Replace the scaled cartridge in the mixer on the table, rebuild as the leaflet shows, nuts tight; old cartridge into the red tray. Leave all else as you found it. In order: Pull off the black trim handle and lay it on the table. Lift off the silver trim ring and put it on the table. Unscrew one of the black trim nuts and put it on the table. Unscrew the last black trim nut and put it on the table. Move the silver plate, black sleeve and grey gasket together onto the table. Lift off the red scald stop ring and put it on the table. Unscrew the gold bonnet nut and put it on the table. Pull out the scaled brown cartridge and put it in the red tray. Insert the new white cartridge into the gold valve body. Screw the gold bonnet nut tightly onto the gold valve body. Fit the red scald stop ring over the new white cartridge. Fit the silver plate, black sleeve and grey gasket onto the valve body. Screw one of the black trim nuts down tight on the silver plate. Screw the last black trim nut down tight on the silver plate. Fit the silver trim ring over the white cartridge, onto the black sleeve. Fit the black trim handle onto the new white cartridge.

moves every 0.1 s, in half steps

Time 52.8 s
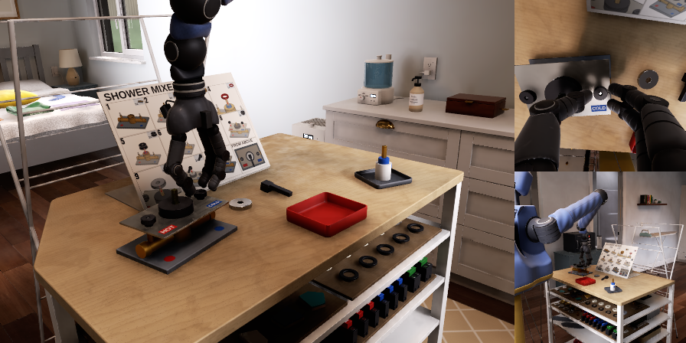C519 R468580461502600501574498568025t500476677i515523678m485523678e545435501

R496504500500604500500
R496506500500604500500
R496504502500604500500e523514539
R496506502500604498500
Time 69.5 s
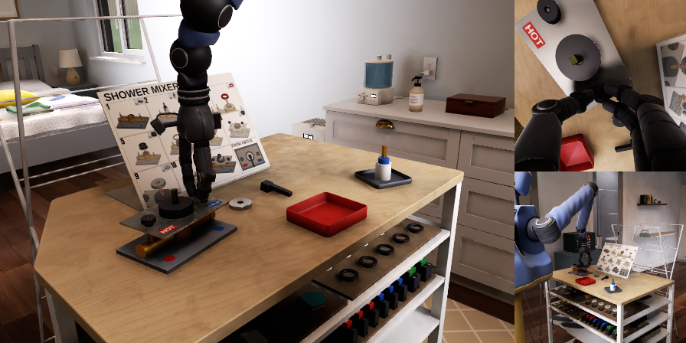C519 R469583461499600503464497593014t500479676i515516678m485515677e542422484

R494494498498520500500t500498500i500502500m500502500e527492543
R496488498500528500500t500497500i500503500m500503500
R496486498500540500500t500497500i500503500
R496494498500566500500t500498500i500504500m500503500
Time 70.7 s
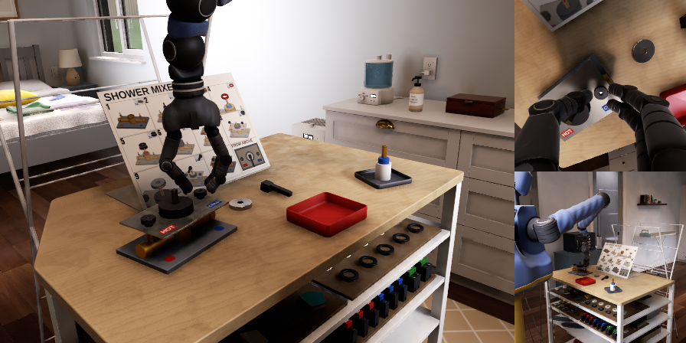C519 R468580461502600500599498516025t500476676i515523678m485523678e546441505

R496504502500604500500t500499501
R496504502500604500500e523518539
R498506500500606498500
R498504500500606498500
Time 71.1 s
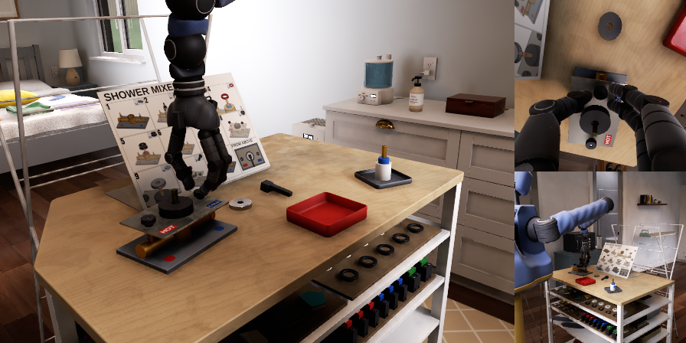C519 R468580461502600498582497443026t500475677i515523678m485523678e548450512

R498506500500604500500e525520537
R496504500500604500500
R498504500498602500500e525514533
R498504500498600500500
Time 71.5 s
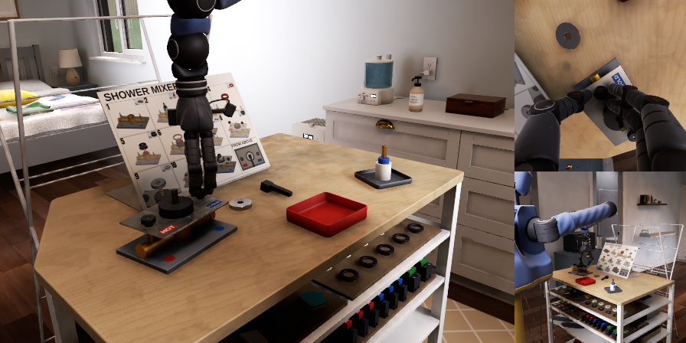C519 R468580461500600497521497402026t500475677i515523678m485523678e550458518

R498504500500600498500
R498504500500600498500
R498506500500600500500e521514527
R498504500500598500500
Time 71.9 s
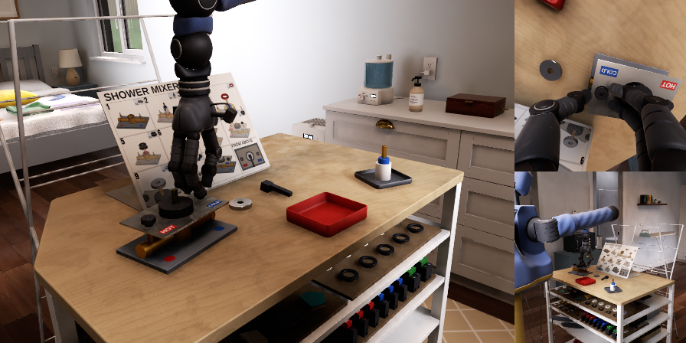C519 R469580462498600498450497414026t500475677i515523678m485523678e552465521

R498504496500600500500
R498504498500600500500e515514519
R496504498500600500500
R496504498498600500500e512506512
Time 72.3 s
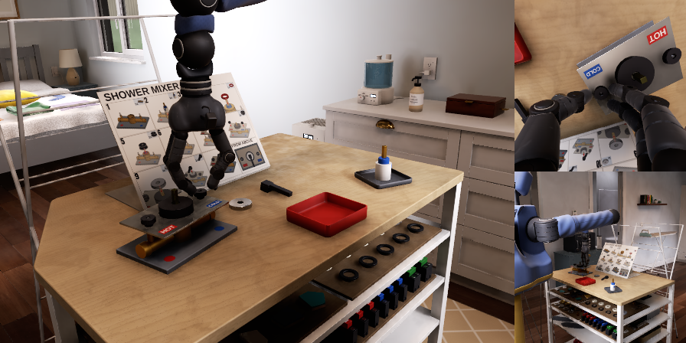C519 R469580461497600499405497470026t500475677i515523678m485523678e553471523

R496506498498600500500
R496508498500588498500e508496508
R496520498500564498500e504468500
R494522498500540500500e504454498
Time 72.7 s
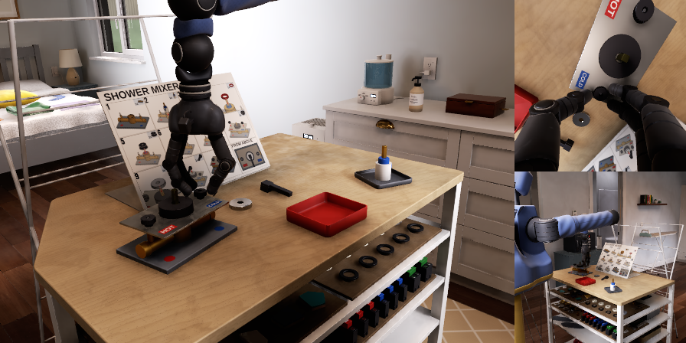C519 R469582461497600501403497526026t500475677i515523678m485523678e552472522

R498516498
R496506500500504500500
hold
R496504500
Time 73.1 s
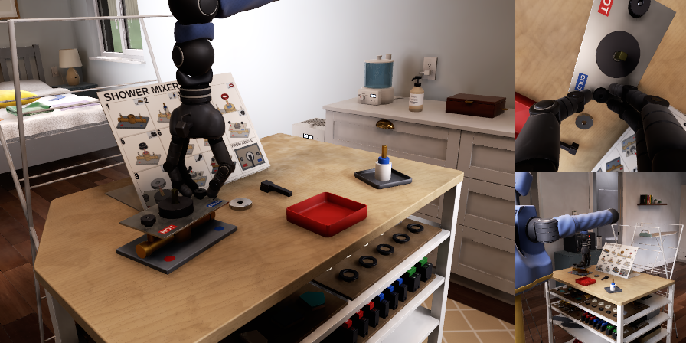C519 R469583461497600501405497530026t500475677i515523678m485523678e552470522

Rt500506500i500495500m500496500
Re512470508
hold
Rt500500499i500495500m500496500
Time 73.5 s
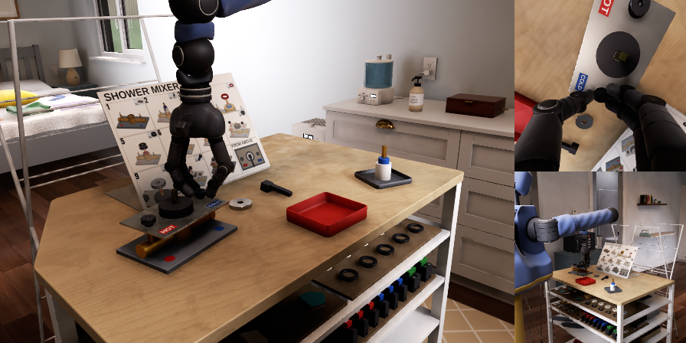C519 R469583461497600501405497530018t500479677i515519678m485520678e551468521

Rt500500499i500495500m500496500
Ri500500499m500496500
Ri500501500m500496500
Ri500499500m500501500
Rt500506498i500494499m500497499
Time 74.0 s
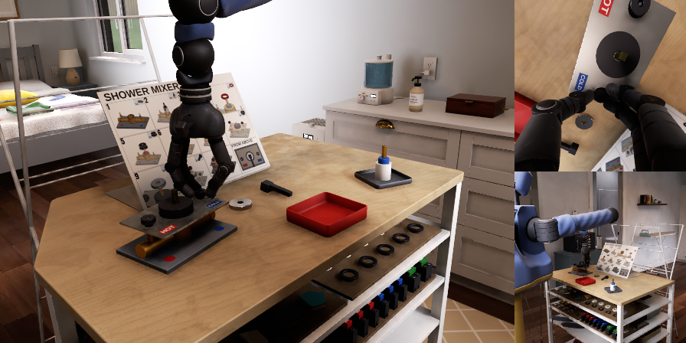C519 R469583461497600501405497530017t500478677i515518678m485517678e551469521

Rt500510496i500490497m500494497
R496504500500482500500t500510496m500493497e510456502
R496504500500446500500m500493498
R496502500500418500500t500509497e512448502
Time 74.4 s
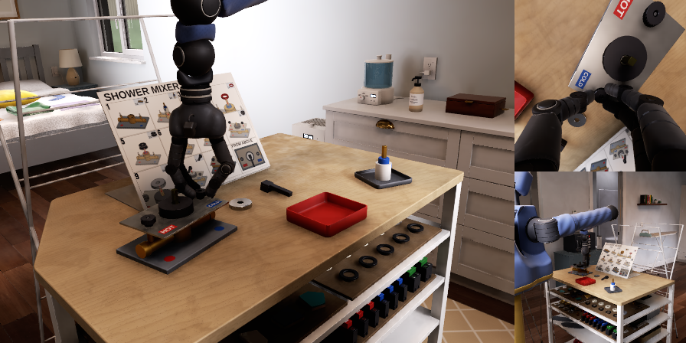C519 R469583461497600500401497513013t500480676i515516678m485515677e551465520

R496504500500404500500t500510497i500491497m500494498
R496504500500400500500t500512496i500489496m500492497e512446500
R496502500500406500500t500513495
R496504500500410498500i500489496m500492497e512468504
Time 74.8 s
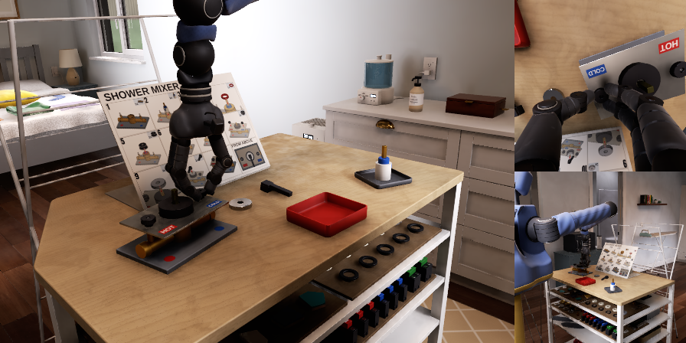C519 R469583461497600498416497446013t500480676i515516678m485515677e551458518

R496504500500410498500
R496504500500404500500
R496504500502400500500e508442490
R496502500502398500500
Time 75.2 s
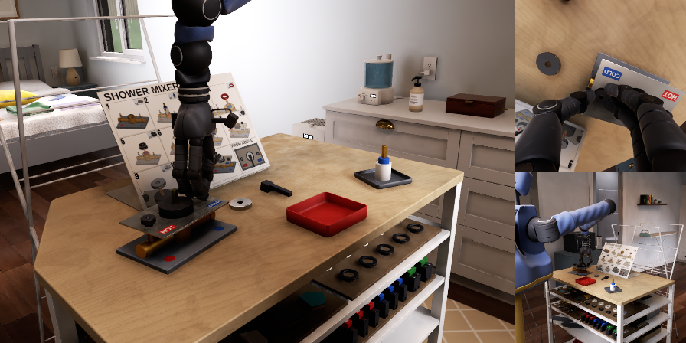C519 R468583462499600497479497402012t500480676i515516678m485515677e550453516

R494502500500398500500e505440482
R494504500500398500500
R496502500500396500500e503436474
R494502500502394500500
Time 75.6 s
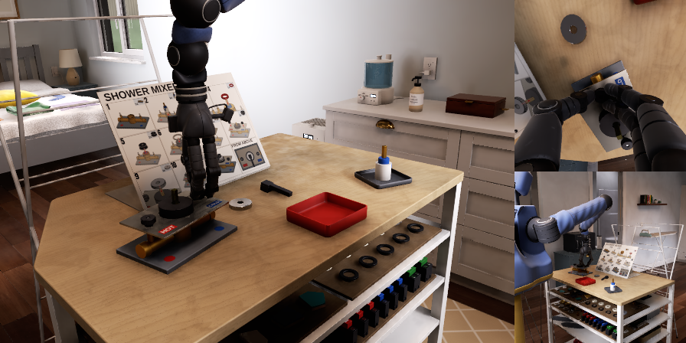C519 R468583461501600497552497415012t500480676i515516678m485515677e548445510

R494504498502392500500
R496502498500392500500e503432466
R496502498500394500500
R496502498502394500500
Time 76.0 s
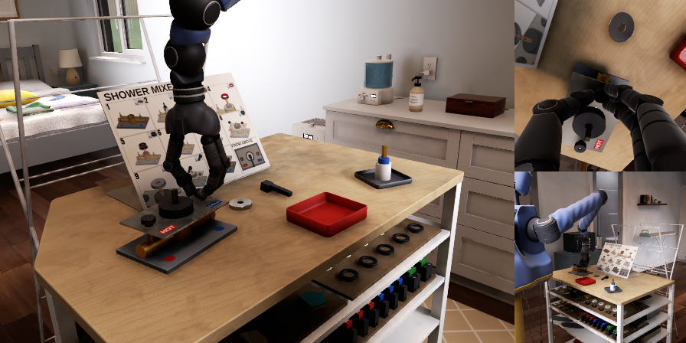C519 R468583461502600499597497477012t500480676i515516678m485515677e545436501

R496502498502392500500e503434458
R496502498500392500500
R496502498500392500500e508432454
R496502498500394500500
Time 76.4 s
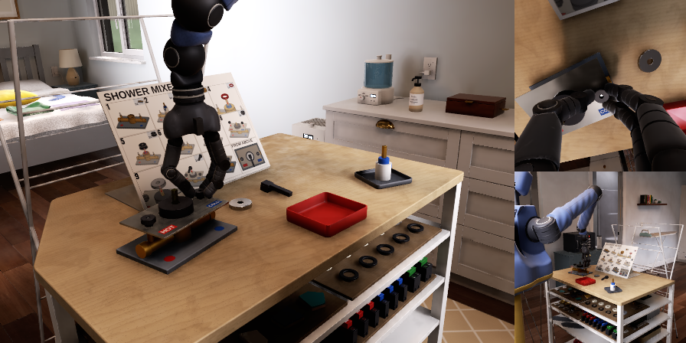C519 R468583461502600501584498553012t500481676i515516678m485515677e542428491

R498502498500394500500
R498504498500398500500
R498504500500400500500e513448468
R498504500500402500500e516460489
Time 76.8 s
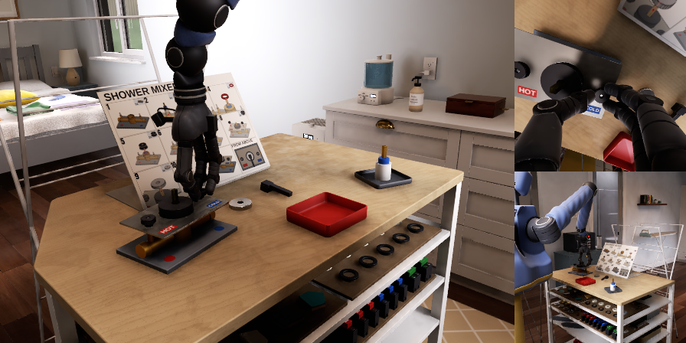C519 R468583460501600502526498597012t500481676i515516678m485515677e541421482

R498504500500406500500e520466503
R498502500500434500500
R496502500500472500500
Re518472505
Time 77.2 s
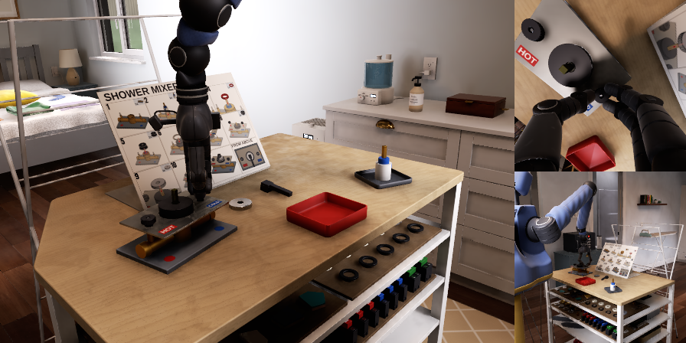C519 R469583460500600502487498599012t500481676i515516678m485515677e541420481

R496504498
hold
hold
R496500500e520474507
R496496500e523474517
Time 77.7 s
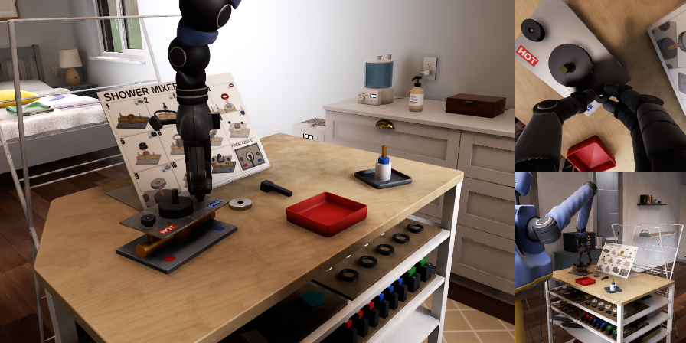C519 R469583460500600502488498599012t500481676i515516678m485515677e542421482

R496492500e523476521
R496492500e523476521
Re522476513
R496502498i500488496
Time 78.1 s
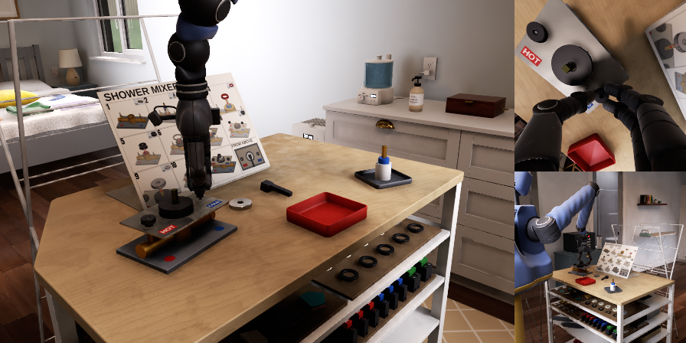C519 R468580460499600502488498599012t500481676i515516678m485515677e543421486

hold
hold
R496492500500502500500e522472513
R498480500500504500500e529470523
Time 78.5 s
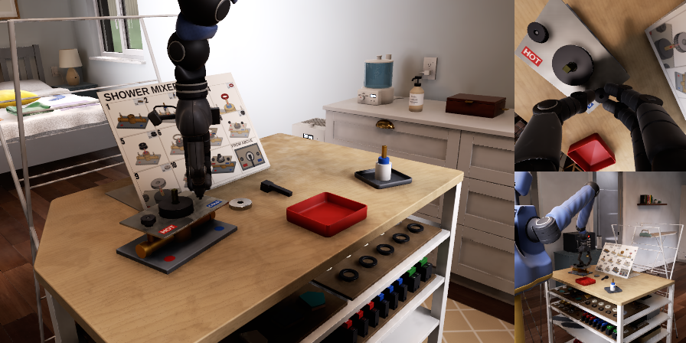C519 R468580460499600502488498599012t500481676i515516678m485515677e544421486

R502472502500510500500e535472535
R508472504500516498500e538480547
R522480513500520498500e544490561
R537496519500524500500e551500578
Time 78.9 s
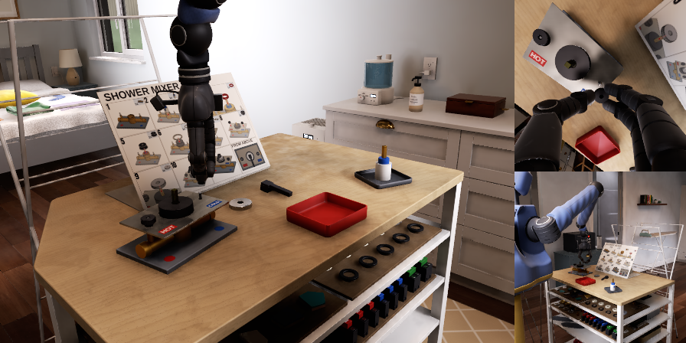C519 R471573462500600502498498600012t500481676i515516678m485515677e548422496

R557514530500530500500e563526606
R571528538500536498500e570554624
R577548541500540498500e568566616
R571560538500542498500e559550590
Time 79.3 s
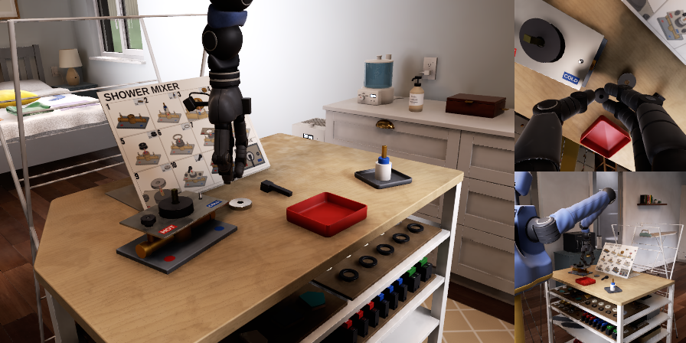C519 R486578469500600502524498597012t500481676i515516678m485515677e559436518

R565566532500540498500
R559564528500538498500
R547560524500534498500
R531556517500528498500
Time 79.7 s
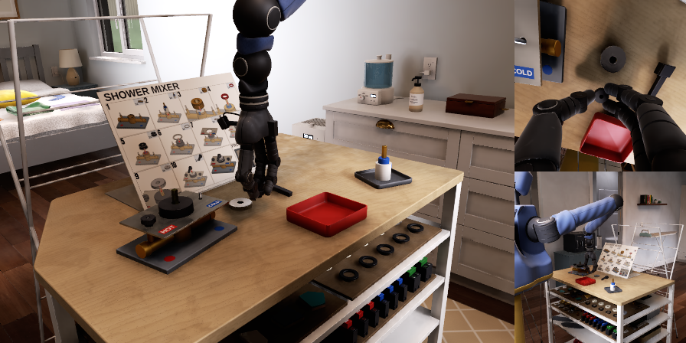C519 R499591476501600502550498587012t500481676i515516678m485515677e566446530

R516548509500518498500t500512496i500488495
R504540504500510500500
R496524502
hold
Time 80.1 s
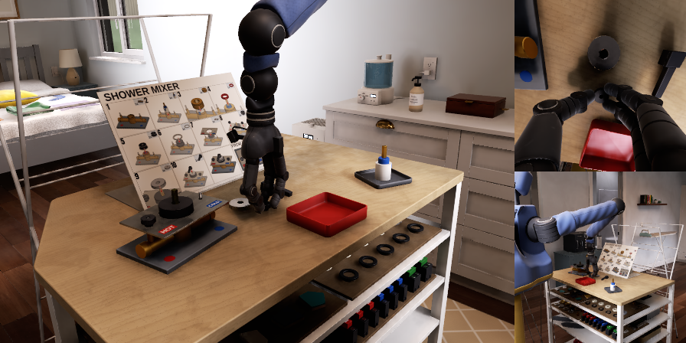C519 R501599477501600502557498582012t500480676i515516678m485515677e566452532

hold
hold
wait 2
R498506500
R498510500
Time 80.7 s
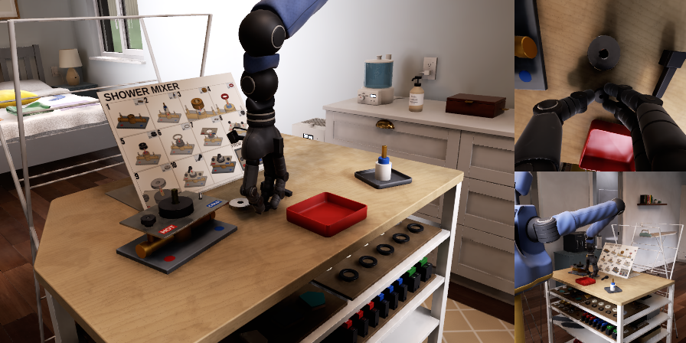C519 R502599477501600502557498582012t500480676i515515678m485515677e566452532

R496512500
R496514500
R496514498
R496514498
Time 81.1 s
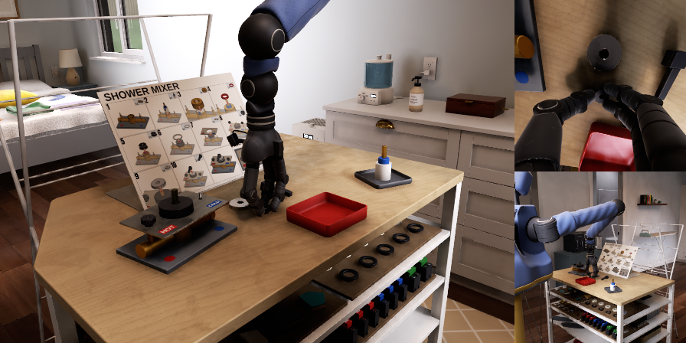C519 R501600477501600502557498582012t500481676i515516678m485515677e565454532

R496502500
R498502500
hold
hold
hold
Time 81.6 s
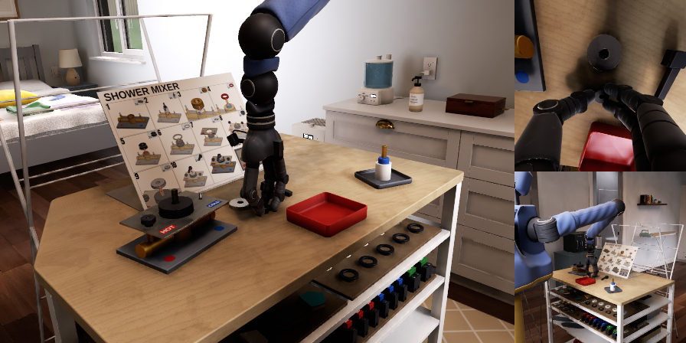C519 R501600477501600502557498582012t500481676i515516678m485515677e565454532

hold
R496504500500502500500t500506498i500494498m500496499
Rt500501500i500499500m500499500
Rt500498500i500502500m500502500
R496502500t500497500i500503500m500503500
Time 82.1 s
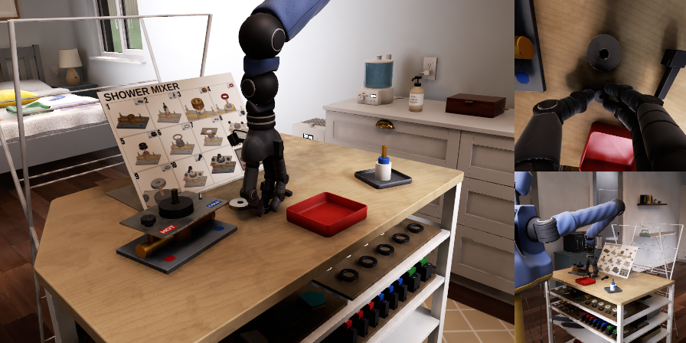C519 R501600477501600502558498581015t500479677i515517678m485516678e566454532

R496488500t500496500i500504500m500504500
R496470498500510498500t500495500i500506500m500507500
R492456494500542498500t500497500
R484454489500574500500t500499500
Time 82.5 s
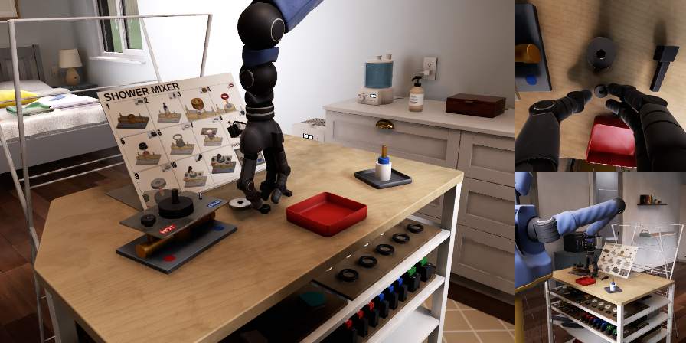C519 R501594476502600501568498573025t500474677i515522678m485522678e567451532

R475458481500592500500e514480504
R465462473500598498500
R457462467500600498500
R457464467500598498500
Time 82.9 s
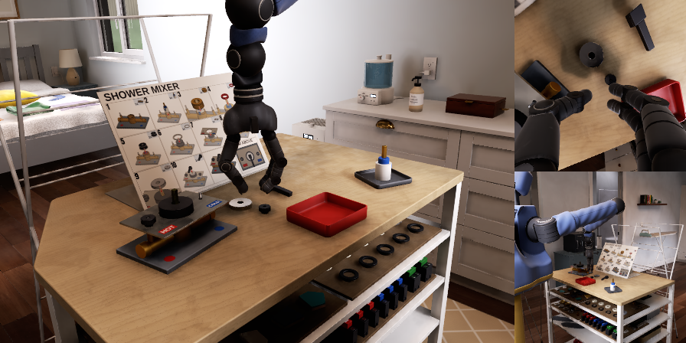C519 R495585471502600500599498512027t500474677i515524678m485523678e565452531

R459466467500598500500e496490494
R459468467500598500500
R455468464500598500500
R453472464500600500500
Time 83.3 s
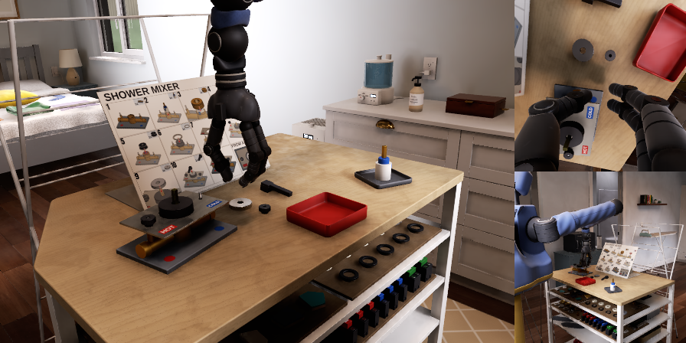C519 R487577464502600498582497443027t500475677i515524678m485523678e561454528

R453476462500600500500e486496486
R451478460500600500500
R451480458500598500500
R451484460500598500500
